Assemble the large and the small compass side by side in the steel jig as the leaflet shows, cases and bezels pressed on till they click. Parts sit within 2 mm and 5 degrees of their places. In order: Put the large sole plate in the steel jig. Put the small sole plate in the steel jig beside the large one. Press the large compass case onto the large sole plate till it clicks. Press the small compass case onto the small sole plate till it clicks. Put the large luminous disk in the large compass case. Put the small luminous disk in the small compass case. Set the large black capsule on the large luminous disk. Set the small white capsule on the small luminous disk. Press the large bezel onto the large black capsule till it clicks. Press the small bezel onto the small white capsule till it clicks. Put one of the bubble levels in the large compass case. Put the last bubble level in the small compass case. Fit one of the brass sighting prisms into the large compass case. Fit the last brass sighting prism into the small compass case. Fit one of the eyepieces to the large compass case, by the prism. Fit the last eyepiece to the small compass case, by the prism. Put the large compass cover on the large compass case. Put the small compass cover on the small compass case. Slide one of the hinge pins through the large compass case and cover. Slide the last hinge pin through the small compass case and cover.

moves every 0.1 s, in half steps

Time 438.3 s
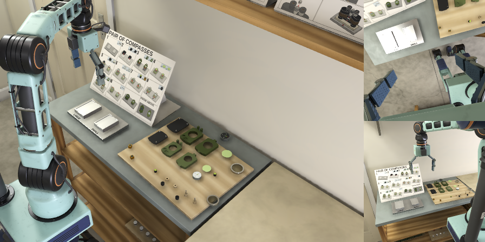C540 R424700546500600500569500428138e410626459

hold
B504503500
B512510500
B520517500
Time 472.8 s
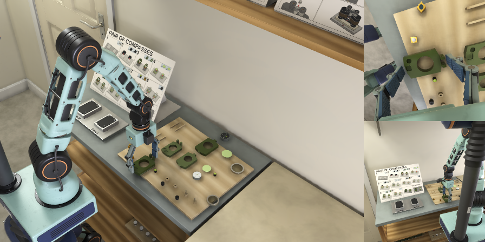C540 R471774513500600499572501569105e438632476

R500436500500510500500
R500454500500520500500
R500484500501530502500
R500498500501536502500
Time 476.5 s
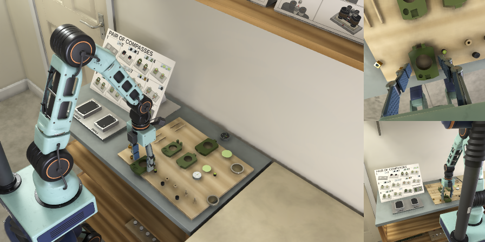C540 R471775513499600500569500428071e434631480

R500514500
hold
R500502500
hold
R500500500500500500477
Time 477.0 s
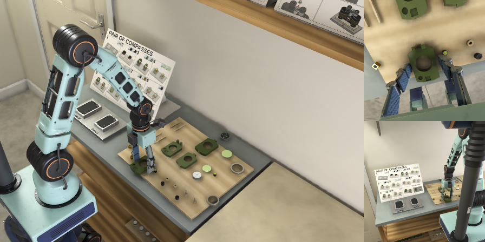C540 R471776513500600500569500428071e436632481

hold
hold
hold
hold
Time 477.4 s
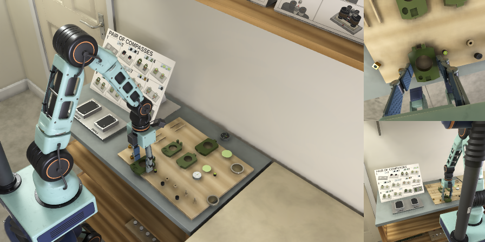C540 R471776513500600500569500428060e436632481

hold
hold
hold
R500488500
R500474500
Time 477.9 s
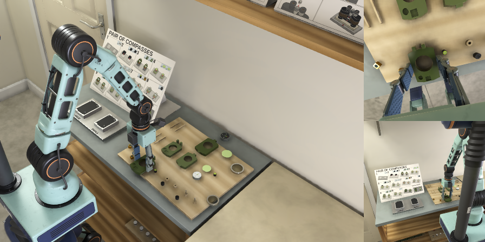C540 R471774513500600500569500428059e435632480

R500450500
R497432503
R486430518
R471440537
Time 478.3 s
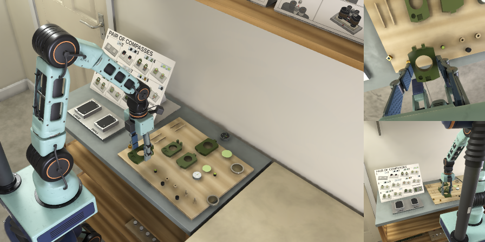C540 R469761515500600500569500428059e426628473

R454466560498498501500
R441488576
R435500582
R435500582
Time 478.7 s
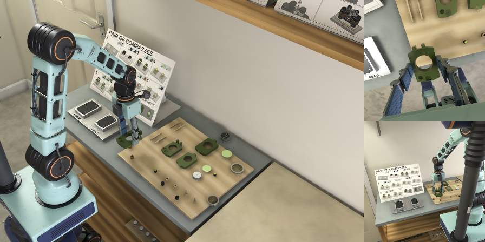C540 R455758532500600498570499428059e422628476

R435502582
R437502582503498501500
R435500582
R435498582
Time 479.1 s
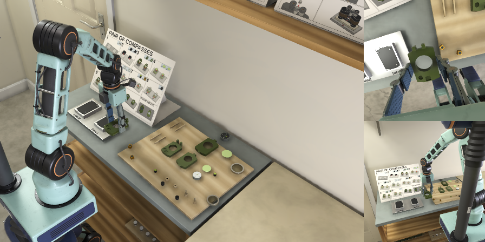C540 R441758550500600499570499429059e423630484

R437500582501498502500
R435500582
R435500582
R437500582502498499500
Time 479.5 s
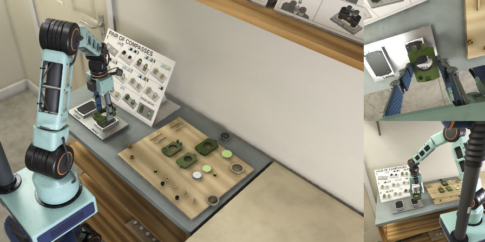C540 R426758567500600498571499430059e422634496

R438500584
R435500582
R435498582
R438500579
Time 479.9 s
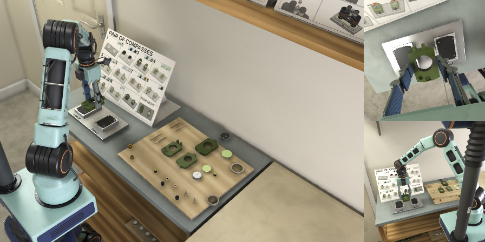C540 R411758585500600498572499430059e418641509

R448514567
R462528551503498501500
R477534530
R493532509
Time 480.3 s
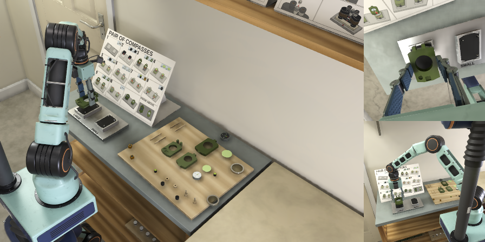C540 R404764595500600499572499431059e415649519

R500522500
R502512499500500500500
R502506499
hold
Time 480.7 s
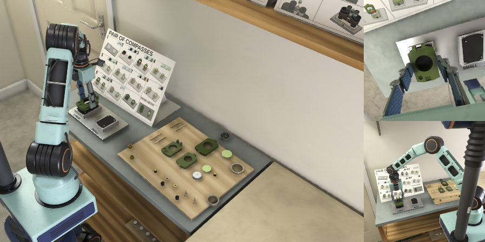C540 R404767595500600499572499431059e415650521

hold
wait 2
R498506501
R498514501
R500514500
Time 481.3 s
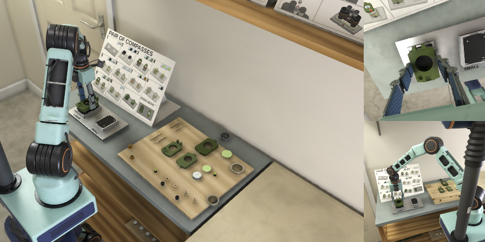C540 R404769595500600499572499431059e415651521

R500510500
R500508500
R500510500
R500514500
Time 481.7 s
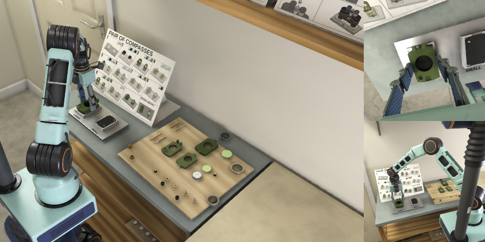C540 R404771595500600499572499431059e415652522

R500516500
R500522500500500500500
R500526500
R500528500
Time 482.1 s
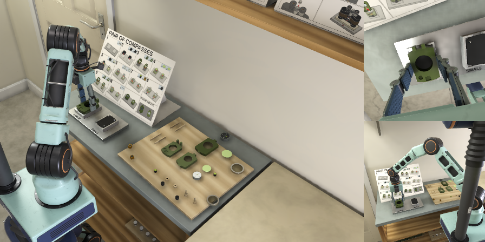C540 R404771595500600500572500431059e415652523

hold
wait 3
R499518498
R499512498
R499506498
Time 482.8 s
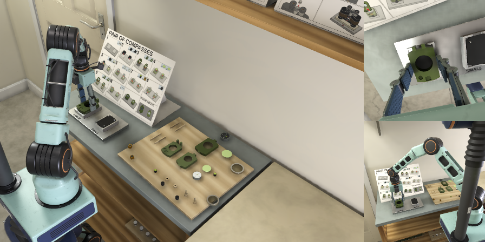C540 R404771595500600500572500431059e415652522

R499502498
hold
R499502498500500500510
R500502500500500500507
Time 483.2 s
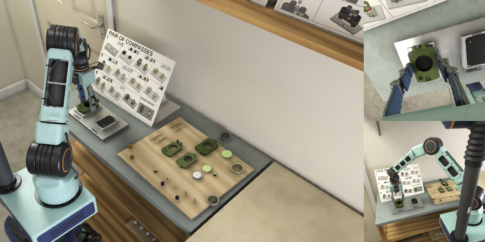C540 R404771595500600500572500431059e415652522

hold
hold
hold
hold
R500486500
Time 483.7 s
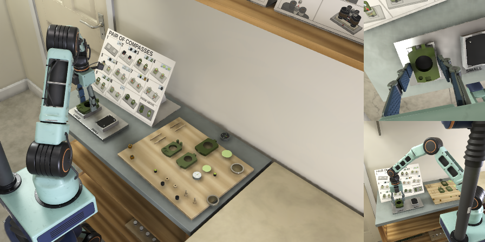C540 R404771595500600500572499431067e415652522

R501472497500500500508
R515454488
R534448476
R561466462
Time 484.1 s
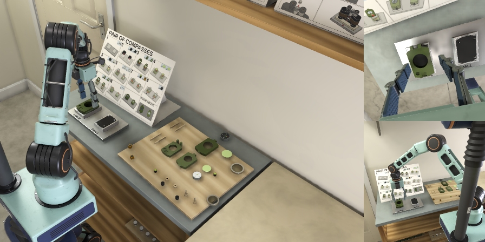C540 R408762592500600500572500431074e416647517

R581488448498502501500
R589500443
R591502440
R591502440
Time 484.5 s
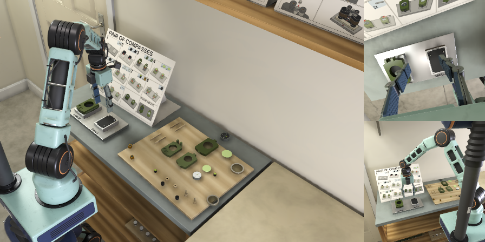C540 R427761580500600500572500430075e423641507

R591500442500502500500
R591500440
R591500440
R589500443
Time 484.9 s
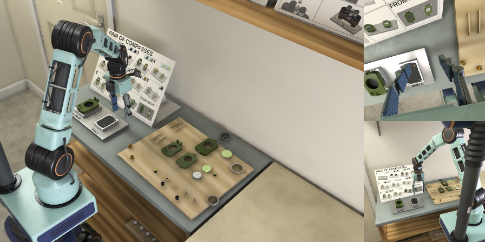C540 R447761567499600500571501430075e430637499

R589500443
R591500440499502498500
R589500441
R589500441
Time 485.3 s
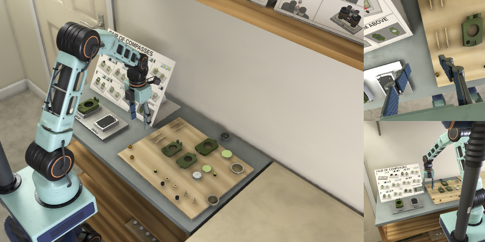C540 R467761555500600500570500429075e436636493

R591500440
R591500440
R589502443
R581506448499502498500
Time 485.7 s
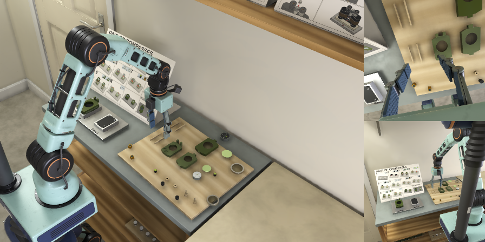C540 R488761542500600500570500429075e443637488

R568512455
R543522473
R520532486
R507526495
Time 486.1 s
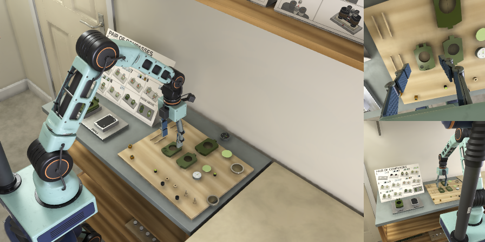C540 R498766536500600500570500428075e449640488

R502514499
hold
R498502501
hold
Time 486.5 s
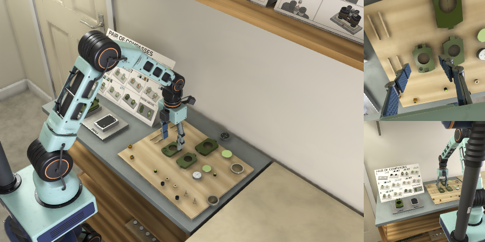C540 R498768536500600500570500428075e449640489

hold
hold
R500512500499500503489
R501526502
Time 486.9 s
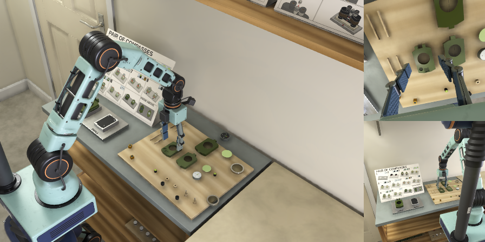C540 R498769536499600500570500428068e450641489

R501536502
R500534500
R497524499
R500516500
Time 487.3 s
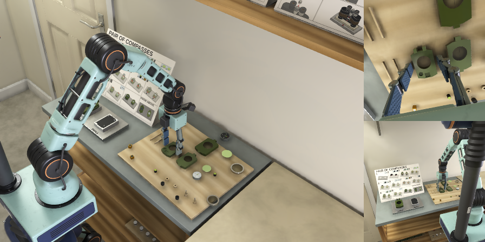C540 R498776536499600499570500428064e453644491

hold
hold
R500500500500500500477
hold
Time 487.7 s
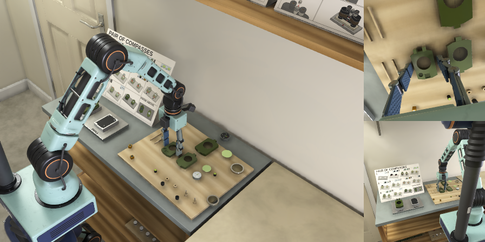C540 R498776536499600499570500428061e454644492

hold
hold
hold
hold
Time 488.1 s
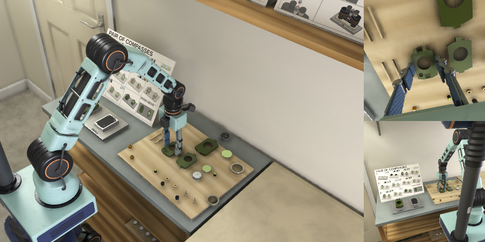C540 R498776536499600499570500428051e454644492

hold
hold
R500486500
R500470500
R500446500
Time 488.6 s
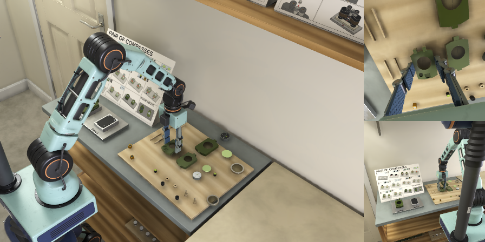C540 R498772536499600499570500428051e452643491

R494428502
R471430515
R445444529
R420470543
